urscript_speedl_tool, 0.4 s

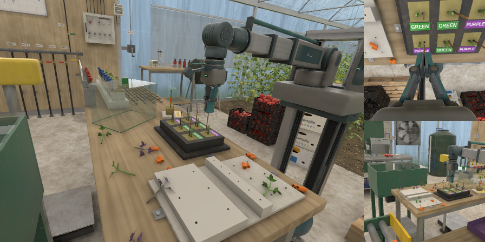R 106 176 611, 1 100 1, -47 0 88, 2. Camera 1174, 2 35 94, 100 -7 0

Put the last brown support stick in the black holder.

speedl(in_tool([0.003, 0.001, 0.021, 0.01, -0.03, -0.01]), a=5)
rq_move(255)
